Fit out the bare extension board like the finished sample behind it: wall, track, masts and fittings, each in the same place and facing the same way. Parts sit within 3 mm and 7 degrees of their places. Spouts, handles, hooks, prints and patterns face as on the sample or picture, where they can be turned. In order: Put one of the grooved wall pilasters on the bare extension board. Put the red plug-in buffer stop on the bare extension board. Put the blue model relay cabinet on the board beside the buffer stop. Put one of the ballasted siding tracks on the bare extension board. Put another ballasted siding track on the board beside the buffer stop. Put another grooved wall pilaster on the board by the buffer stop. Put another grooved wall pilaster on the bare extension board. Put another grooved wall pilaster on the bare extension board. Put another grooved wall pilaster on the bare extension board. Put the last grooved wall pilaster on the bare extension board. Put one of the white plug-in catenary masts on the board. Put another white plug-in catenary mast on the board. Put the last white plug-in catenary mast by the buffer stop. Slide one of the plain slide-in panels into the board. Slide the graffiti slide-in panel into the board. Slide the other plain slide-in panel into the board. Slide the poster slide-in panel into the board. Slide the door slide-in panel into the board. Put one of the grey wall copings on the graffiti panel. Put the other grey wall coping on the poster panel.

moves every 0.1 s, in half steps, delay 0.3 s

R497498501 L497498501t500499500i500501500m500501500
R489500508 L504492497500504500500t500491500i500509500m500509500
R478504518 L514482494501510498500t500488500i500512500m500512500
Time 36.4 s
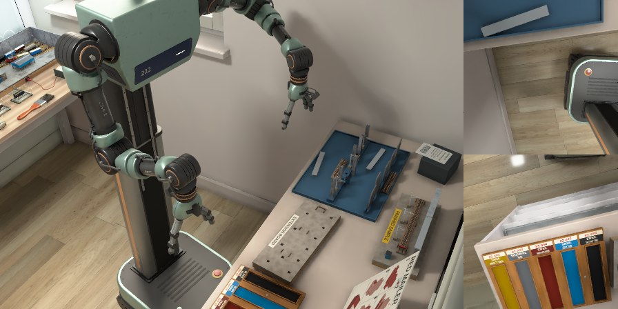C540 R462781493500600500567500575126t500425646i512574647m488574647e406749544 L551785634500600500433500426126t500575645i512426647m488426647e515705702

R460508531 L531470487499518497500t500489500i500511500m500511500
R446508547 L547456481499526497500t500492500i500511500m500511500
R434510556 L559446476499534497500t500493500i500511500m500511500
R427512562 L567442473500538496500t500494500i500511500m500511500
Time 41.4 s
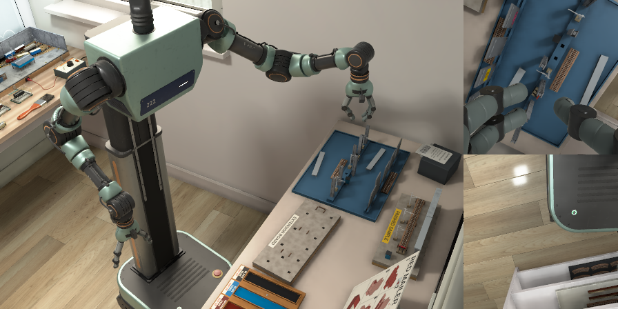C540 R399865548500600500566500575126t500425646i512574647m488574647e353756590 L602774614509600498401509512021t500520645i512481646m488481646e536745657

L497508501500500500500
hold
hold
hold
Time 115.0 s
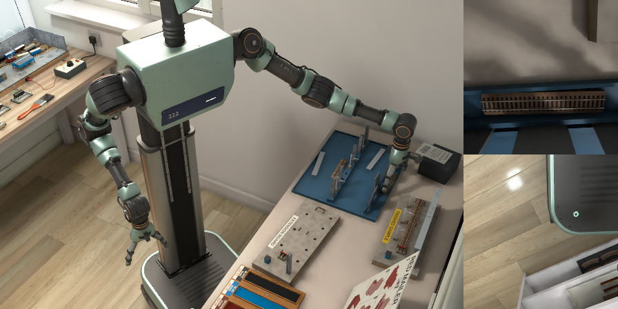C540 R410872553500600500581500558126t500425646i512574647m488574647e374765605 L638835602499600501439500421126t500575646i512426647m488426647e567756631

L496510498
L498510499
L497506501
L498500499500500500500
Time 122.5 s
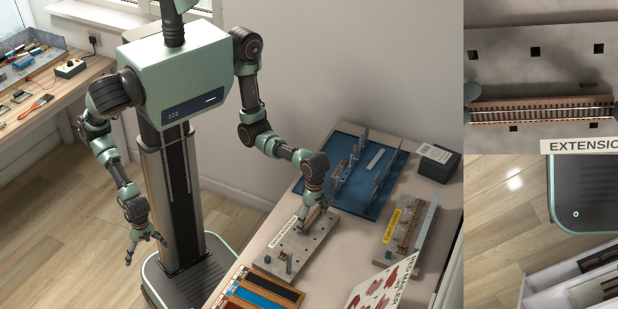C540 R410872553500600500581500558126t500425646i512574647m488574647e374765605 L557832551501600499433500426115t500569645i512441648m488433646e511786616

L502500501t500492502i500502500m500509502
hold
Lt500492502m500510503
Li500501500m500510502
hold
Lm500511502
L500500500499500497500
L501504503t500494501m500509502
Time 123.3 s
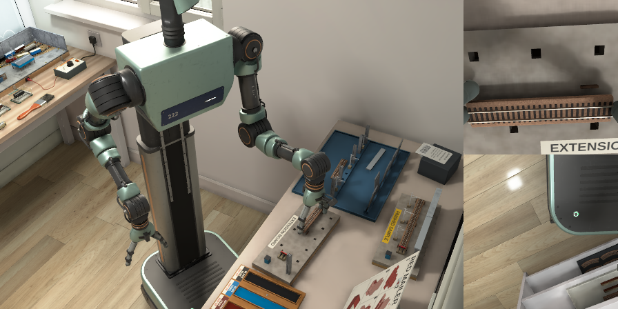C540 R410872553500600500581500558126t500425646i512574647m488574647e374765605 L557832551501600499433500426114t500568645i512441647m488432646e512786616

L501506503497500496500t500495501i500499500m500508502
L501508503
L499506502496500498500t500496501i500498500m500507502
Li500498500
hold
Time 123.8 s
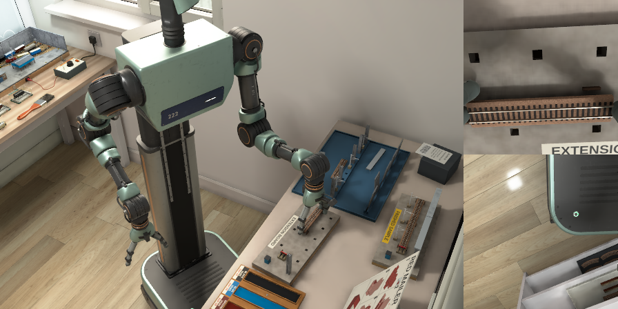C540 R410872553500600500581500558126t500425646i512574647m488574647e374765605 L558833551503600498433501426115t500569645i512441647m488432646e511786617

Lt500494501i500501500m500510502
Lt500492502i500503500m500511502
Lt500491502i500504500m500512502
Li500502500m500511502
L499500502t500494501i500499500m500509502
L501502503502500501500t500495501i500498500m500508502
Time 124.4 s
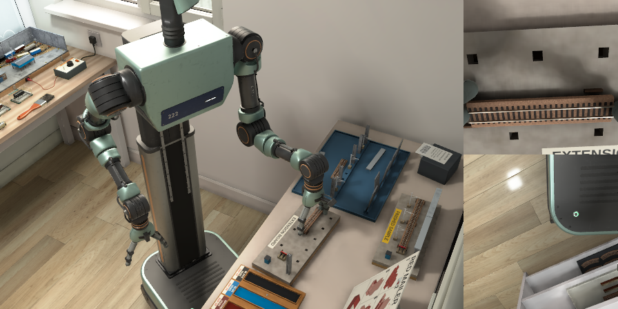C540 R410872553500600500581500558126t500425646i512574647m488574647e374765605 L558834551504600497433500426115t500569645i512441647m488432646e510786618

L501504503t500496501i500497500m500507502
L500504500t500497501
L500504500i500498500m500506502
hold
Lt500494502i500500499m500508502
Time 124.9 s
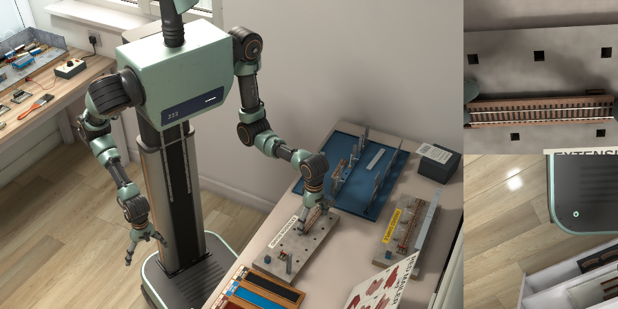C540 R410872553500600500581500558126t500425646i512574647m488574647e374765605 L558834552503600498433500426115t500569645i512441647m488432645e511786617

Lt500492502i500503500m500510502
Lt500490502i500504500m500511502
Li500503501
Lt500492502i500501501m500510502
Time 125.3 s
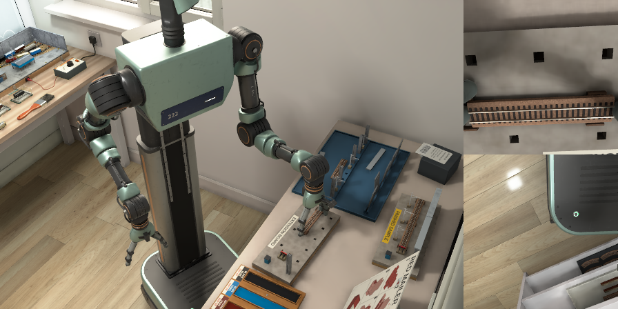C540 R410872553500600500581500558126t500425646i512574647m488574647e374765605 L558835551503600498433501426115t500569645i512440647m488432646e511786617

Lt500495501i500499500m500509502
Lt500497501m500507502
L497500501t500499501m500502501
L496500498t500501500m500499500
Lt500501500i500498500m500498500
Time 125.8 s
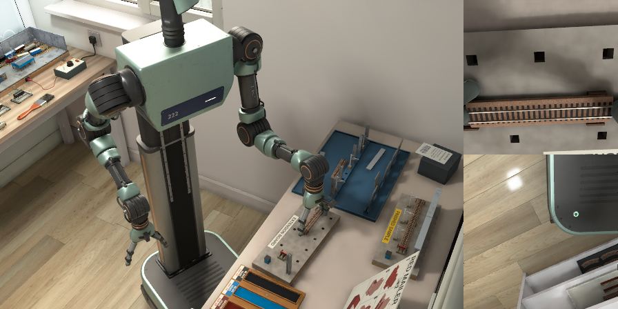C540 R410872553500600500581500558126t500425646i512574647m488574647e374765605 L558835551504600498433501426114t500568645i512441648m488432645e511786617

Lt500503500i500497500m500497500
Lt500504500i500496500m500496500
Lt500503500i500490500m500498501
L499496502503500499500t500501501m500499501
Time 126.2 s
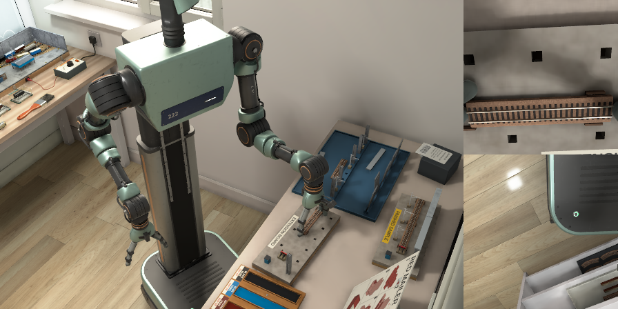C540 R410872553500600500581500558126t500425646i512574647m488574647e374765605 L558835551504600498433501426118t500570645i512440647m488430645e510786617

L499494502505500498500m500500501
L498494499506500496500t500499500
L498494499506500496500
L498496499504500497500
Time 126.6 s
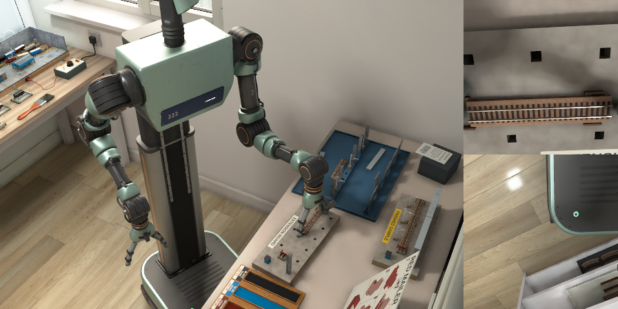C540 R410872553500600500581500558126t500425646i512574647m488574647e374765605 L557835551504600498433501426126t500573645i512430647m488429647e510786616

hold
L499498502
hold
L501498503
